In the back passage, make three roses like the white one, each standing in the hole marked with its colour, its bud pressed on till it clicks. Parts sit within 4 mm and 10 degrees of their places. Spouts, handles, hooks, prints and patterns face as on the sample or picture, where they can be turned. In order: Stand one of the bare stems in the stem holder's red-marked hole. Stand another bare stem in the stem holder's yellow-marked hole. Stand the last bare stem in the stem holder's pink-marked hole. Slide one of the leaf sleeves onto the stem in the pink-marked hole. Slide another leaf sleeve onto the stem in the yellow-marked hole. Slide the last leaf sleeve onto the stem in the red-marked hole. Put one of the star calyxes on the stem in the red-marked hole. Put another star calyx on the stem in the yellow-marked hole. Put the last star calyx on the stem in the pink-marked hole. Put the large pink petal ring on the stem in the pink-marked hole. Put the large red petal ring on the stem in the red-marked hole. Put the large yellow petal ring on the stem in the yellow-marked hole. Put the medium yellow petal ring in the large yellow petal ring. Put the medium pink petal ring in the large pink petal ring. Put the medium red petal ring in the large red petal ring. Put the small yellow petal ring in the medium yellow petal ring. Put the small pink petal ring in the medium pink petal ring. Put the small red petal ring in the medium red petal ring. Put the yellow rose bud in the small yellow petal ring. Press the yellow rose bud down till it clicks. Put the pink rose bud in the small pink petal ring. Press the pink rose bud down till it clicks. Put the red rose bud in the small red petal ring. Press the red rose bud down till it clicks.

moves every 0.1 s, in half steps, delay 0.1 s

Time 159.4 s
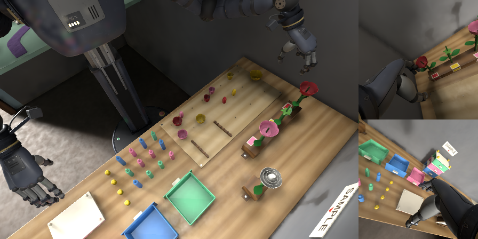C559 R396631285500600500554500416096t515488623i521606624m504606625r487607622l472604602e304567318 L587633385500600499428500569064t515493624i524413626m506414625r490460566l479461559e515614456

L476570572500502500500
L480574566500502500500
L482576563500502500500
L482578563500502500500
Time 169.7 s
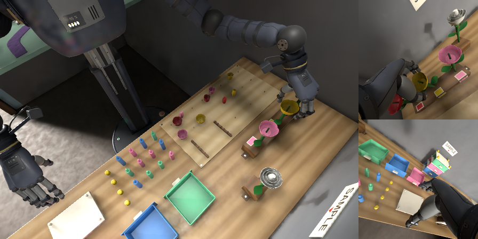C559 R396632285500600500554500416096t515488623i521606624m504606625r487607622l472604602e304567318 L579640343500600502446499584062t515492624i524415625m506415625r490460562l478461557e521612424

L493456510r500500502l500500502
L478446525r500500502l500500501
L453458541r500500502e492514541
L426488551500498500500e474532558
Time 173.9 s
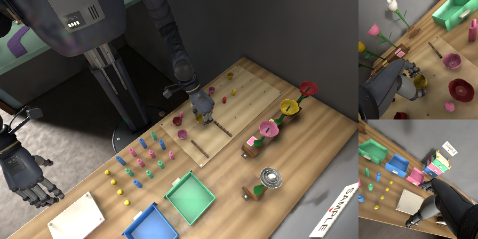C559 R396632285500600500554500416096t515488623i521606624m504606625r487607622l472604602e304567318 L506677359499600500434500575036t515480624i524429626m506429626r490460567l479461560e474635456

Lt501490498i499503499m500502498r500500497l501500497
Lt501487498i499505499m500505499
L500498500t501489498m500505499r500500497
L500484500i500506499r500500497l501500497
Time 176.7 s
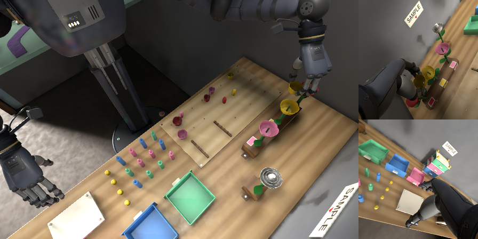C559 R396632285500600500554500416096t515488623i521606624m504606625r487607622l472604602e304567318 L584627353499600500478500598034t515478624i524429625m507429625r490458556l478458551e530601432

hold
hold
hold
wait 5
L498500496
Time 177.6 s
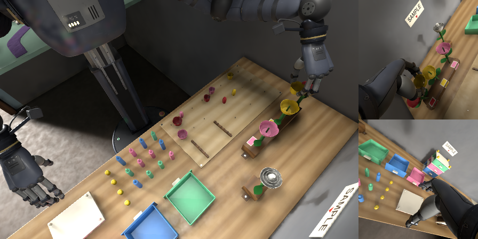C559 R396632285500600500554500416096t515488623i521606624m504606625r487607622l472604602e304567318 L584627353499600500478500597034t515478624i524429625m507429625r490458556l478458551e530601432

L496500491
L490500478500502500500
L485500467500504500500
L483502462500504500500
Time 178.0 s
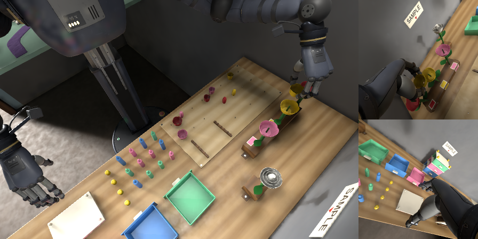C559 R396631285500600500554500416096t515488623i521606624m504606625r487607622l472604602e304567318 L583627350499600500479500598034t515478624i524429625m507429625r490458556l478458551e530601430

L482504464500504500500
L487504477
L494506487
L498510495
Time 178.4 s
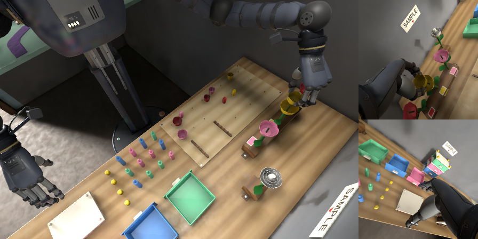C559 R396632285500600500554500416096t515488623i521606624m504606625r487607622l472604602e304567318 L580628344499600500481499598034t515478624i524429625m507429625r490458556l478458551e529602425

L499514498
L500516500
L500516500
L500518500
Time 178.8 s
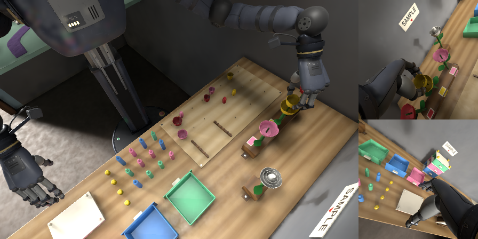C559 R396632285500600500554500416096t515488623i521606624m504606625r487607622l472604602e304567318 L580631343499600500481500598034t515478624i524429625m507429625r490458556l478458551e528603425

L500518500
L500518500
L500518500
L498512501
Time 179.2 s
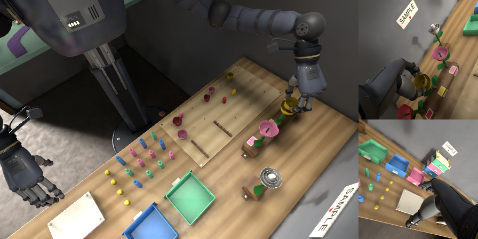C559 R396632285500600500554500416096t515488623i521606624m504606625r487607622l472604602e304567318 L580635343499600500481500598034t515478624i524429625m507429625r490458556l478458551e527604425

hold
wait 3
Lt501492499i499505499m500504499r500499499
Lt500497500i500502500m500501500r500499500
Lt500501500i500499500m500499500r500501500
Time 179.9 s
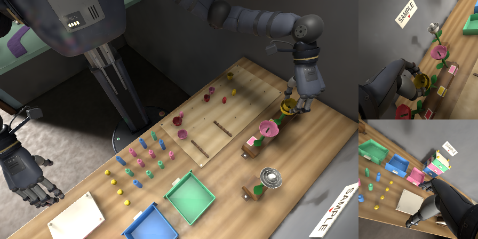C559 R396632285500600500554500416096t515488623i521606624m504606625r487607622l472604602e304567318 L580636343499600500481500598034t515478624i524429625m507429625r490458556l478458551e527604425

Lt500502500i500498500m500498500r500501500
Lt500503500i500496500m500496500
Lt500504500i500495500m500496500
Lt500504500i500495500m500494500r500501502l500501504
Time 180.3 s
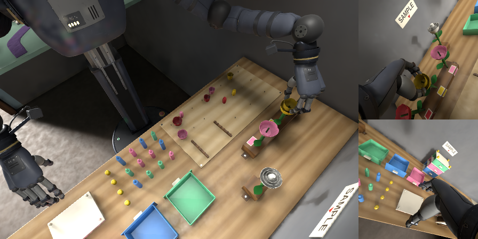C559 R396632285500600500554500416096t515488623i521606624m504606625r487607622l472604602e304567318 L580636343499600500481500598040t515481624i524426625m507426625r490459556l478458551e527604425

Lt500503500r500501506l500501503
Lt500502500r500501505l501502506
Ll500501503
L500496500r500499504l500500503
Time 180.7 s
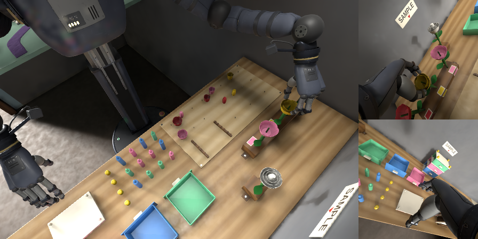C559 R396632285500600500554500416096t515488623i521606624m504606625r487607622l472604602e304567318 L580636343499600500481500598048t515485624i524422625m507421625r490460561l479460556e527604425

L500484500l500500502
L495470504
L475468527r500500502
L452474548l501500501
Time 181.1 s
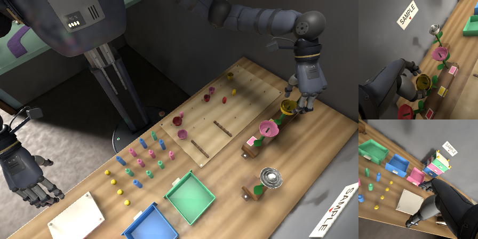C559 R396632285500600500554500416096t515488623i521606624m504606625r487607622l472604602e304567318 L579633343499600500481500598048t515485624i524422625m507421625r490459564l478460558e528604425

L427482548500496500500r500501501
L409490537500490500500e472534565
L398500522500486500500
L395508510501484502500
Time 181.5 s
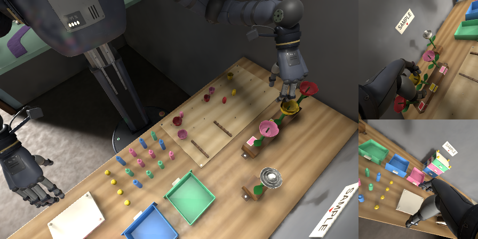C559 R396631285500600500554500416096t515488623i521606624m504606625r487607622l472604602e304567318 L562628353500600500476500597048t515485624i524422625m507421625r490460566l479460559e522611442

L395516501501484502500
L397526496501484502500
L400534493500484500500
L402540487500484500500
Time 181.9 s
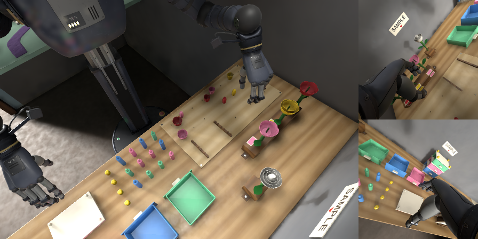C559 R396632285500600500554500416096t515488623i521606624m504606625r487607622l472604602e304567318 L540633353500600500464500593048t515485624i524422625m507421625r490460566l479460559e514619446

L405546484500484500500e443546491
L408552482501484502500e437546487
L411556479501484502500
L413556478500484500500
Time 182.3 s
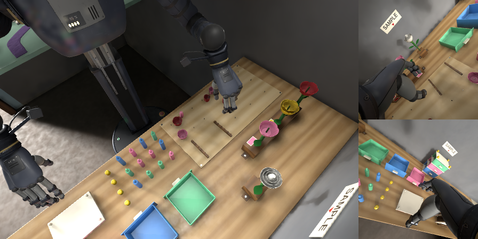C559 R396631285500600500554500416096t515488623i521606624m504606625r487607622l472604602e304567318 L519643349500600500453500588048t515485624i524422625m507421625r490460566l479460559e501628443

L415558477500484500500
L416558479500484500500
L416558479500486500500
L421558481500486500500
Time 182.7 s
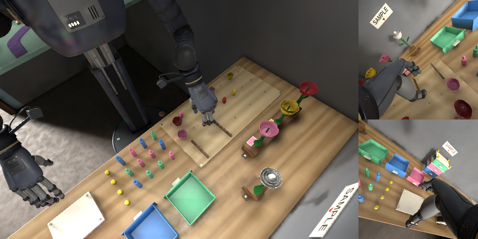C559 R396632285500600500554500416096t515488623i521606624m504606625r487607622l472604602e304567318 L501655344500600500443500582048t515485624i524422625m507421625r490460566l479460559e486635440

L433550484
L448542491500496500500
L467528495
L482516499
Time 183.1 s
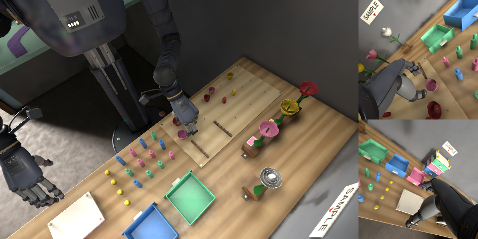C559 R396632285500600500554500416096t515488623i521606624m504606625r487607622l472604602e304567318 L487665341500600500438500579048t515485624i524422625m507421625r490460566l479460559e476638439

L494508501
hold
hold
hold
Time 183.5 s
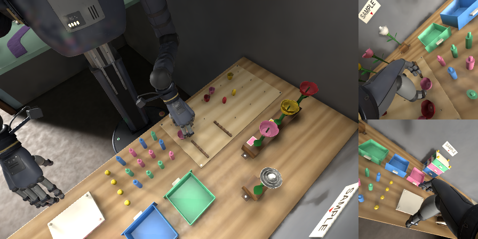C559 R396632285500600500554500416096t515488623i521606624m504606625r487607622l472604602e304567318 L486667341500600500438500579048t515485624i524422625m507421625r490460566l479460559e475638439

hold
L500512500
L500524500
L500536500
L501542502
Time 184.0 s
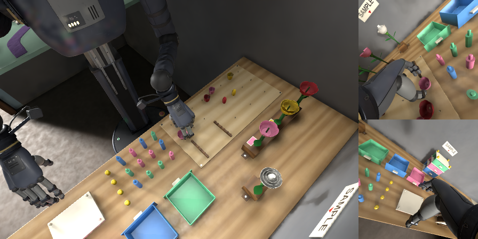C559 R396632285500600500554500416096t515488623i521606624m504606625r487607622l472604602e304567318 L486672341500600500438500579048t515485624i524422625m507421625r490460566l479460559e475638440

L501536502
L500524500
L500512500499498498500
hold
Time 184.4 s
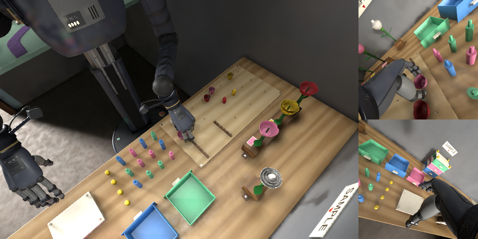C559 R396632285500600500554500416096t515488623i521606624m504606625r487607622l472604602e304567318 L486677341500600499438500578048t515485624i524422625m507421625r490460566l479460559e474638441

L500500500500500500500
L500500500
Lt500496500i500504500m500504500
Lt500495500i500505500m500505500
Li500505500m500505500
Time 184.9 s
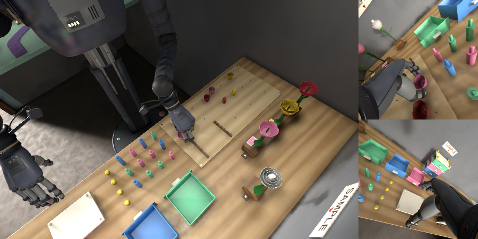C559 R396632285500600500554500416096t515488623i521606624m504606625r487607622l472604602e304567318 L486677341500600499438500578045t515483624i524424625m507423625r490460566l479460559e474638441

Lt500496500i500505500m500505500
Lt500496500i500505500m500505500
Li500505500m500505500
Lt499500500i499500500m500501500
